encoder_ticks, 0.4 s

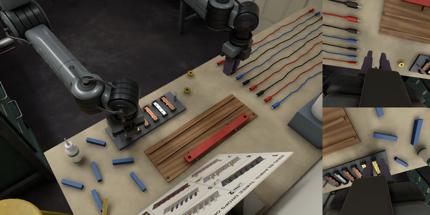R joints 2 -2 -15 82 -44 -93 59, 364 -93 73, -13 -4 -99, 0 -100 4, 22. L joints -16 -3 10 106 37 -90 -38, 309 340 105, 0 0 -100, 15 -99 0, 22. Torso joints 757. Base. Camera 747 -177 710, -53 28 -80, 47 88 0
2070,2023,1879,2981,1552,992,2716,22,1866,2014,2157,3256,2464,1028,1615,22,757,0,0,2048

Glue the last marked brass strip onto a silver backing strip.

2201,2065,1892,2844,1620,1006,2764,22,1866,2014,2157,3256,2464,1028,1615,22,757,0,0,2048
